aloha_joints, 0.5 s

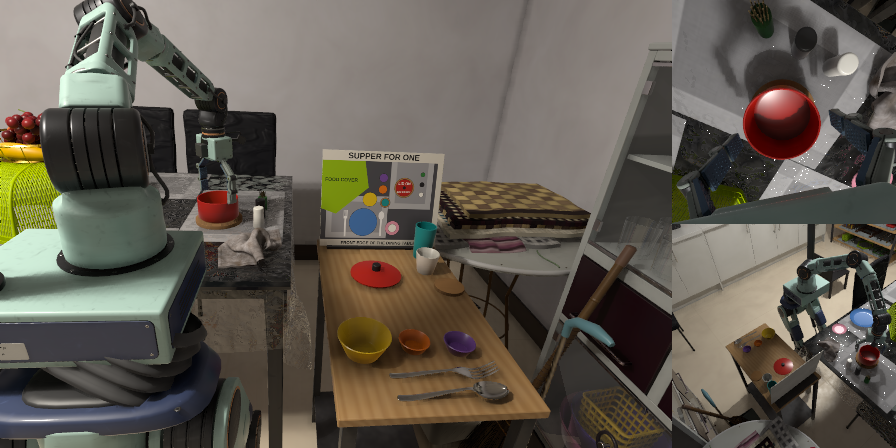R joints -19 59 -37 76 37 58 23, 630 -28 833, 0 0 -100, -74 -67 0, 137. Torso joints 339. Base. Camera -494 -247 1248, 91 -12 -41, -10 -99 6
[-0.324, 1.023, -0.638, 1.325, 0.645, 1.006, 0.408, 0.99, 0.339, 0.000, 0.000, 0.000]

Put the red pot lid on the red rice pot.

[-0.260, 0.872, -0.685, 1.570, 0.638, 0.939, 0.203, 0.70, 0.339, 0.000, 0.000, 0.000]
